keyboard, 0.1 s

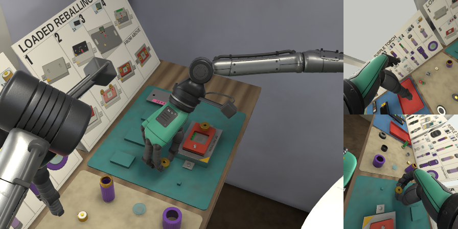R 3 634 529, 0 100 0, -76 0 -65, 18, tips 15 30 124, 24 62 126, 6 62 125, -9 40 59, -21 40 53. L -185 406 287, 0 100 0, 88 0 -48, 96, tips 15 12 123, 21 -106 124, 4 -106 125, -13 -107 122, -28 -104 102. Base. Camera 1508, 2 68 73, 100 -3 0

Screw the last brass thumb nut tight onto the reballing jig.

R> d6 r5 w7 q10 x15 thumb 0 2 0 index 0 -1 0 middle 0 -1 0 ring -1 1 -1 little 0 1 -1
